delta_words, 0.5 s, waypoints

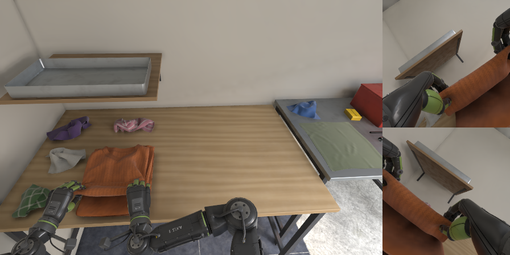R -199 675 432, -19 63 75, -15 -77 62, 4, tips 18 39 124, 22 59 126, 4 57 125, -13 52 122, -28 53 109. L -398 674 422, 9 63 77, -8 78 -63, 4, tips 14 -39 123, 22 -58 126, 4 -59 125, -13 -55 122, -28 -54 109. Base. Camera 777, 1 65 76, 100 -1 0

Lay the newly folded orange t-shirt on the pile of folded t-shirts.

R down 9 near 2 tipnear 1 close 4t499514495i499490496m500496498r500500499l500500500 L down 10 near 3 tipnear 1 close 4t505472487i498518493m500510496r500502499 B500500500
